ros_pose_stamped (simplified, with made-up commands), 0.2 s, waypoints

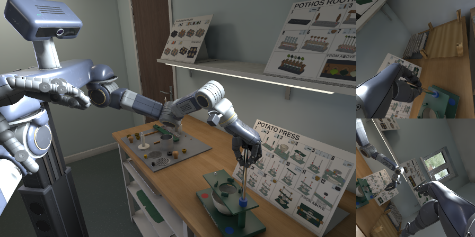R 320 -358 540, 67 23 -71, 36 73 58, 96, tips 15 -12 123, 21 106 124, 4 106 125, -13 107 122, -28 104 102. L 642 -12 285, -1 0 -100, -99 13 1, 1, tips 19 -40 124, 24 -54 125, 6 -59 125, -10 -41 58, -21 -40 53. Base. Camera 569 -629 675, -19 91 -37, 98 18 -6
right_pose: {position: {x: 0.3198, y: -0.3585, z: 0.5396}, orientation: {x: 0.283, y: 0.879, z: 0.230, w: 0.306}}
right_gripper: {position: 0.0960}
right_thumb: {thumb_x: 0.0149, thumb_y: -0.0120, thumb_z: 0.1231}
right_index: {index_x: 0.0211, index_y: 0.1056, index_z: 0.1242}
right_middle: {middle_x: 0.0040, middle_y: 0.1063, middle_z: 0.1253}
right_ring: {ring_x: -0.0125, ring_y: 0.1067, ring_z: 0.1216}
right_little: {little_x: -0.0281, little_y: 0.1044, little_z: 0.1022}
left_pose: {position: {x: 0.6425, y: -0.0123, z: 0.2852}, orientation: {x: 0.661, y: -0.750, z: -0.005, w: 0.002}}
left_gripper: {position: 0.0010}
left_thumb: {thumb_x: 0.0187, thumb_y: -0.0401, thumb_z: 0.1239}
left_index: {index_x: 0.0236, index_y: -0.0537, index_z: 0.1254}
left_middle: {middle_x: 0.0058, middle_y: -0.0585, middle_z: 0.1246}
left_ring: {ring_x: -0.0101, ring_y: -0.0409, ring_z: 0.0579}
left_little: {little_x: -0.0212, little_y: -0.0401, little_z: 0.0527}
base: {forward: 0.0000, left: 0.0000, turn_left: 0.000}

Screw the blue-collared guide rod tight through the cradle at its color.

right_pose: {position: {x: 0.3206, y: -0.3602, z: 0.5389}, orientation: {x: 0.284, y: 0.879, z: 0.230, w: 0.306}}
left_pose: {position: {x: 0.6429, y: -0.0115, z: 0.2843}, orientation: {x: 0.468, y: -0.884, z: -0.002, w: 0.002}}
left_gripper: {position: 0.0000}
left_thumb: {thumb_x: 0.0157, thumb_y: -0.0511, thumb_z: 0.1199}
left_index: {index_x: 0.0224, index_y: -0.0463, index_z: 0.1223}
left_middle: {middle_x: 0.0057, middle_y: -0.0544, middle_z: 0.1230}
left_ring: {ring_x: -0.0105, ring_y: -0.0420, ring_z: 0.0565}
left_little: {little_x: -0.0208, little_y: -0.0403, little_z: 0.0520}
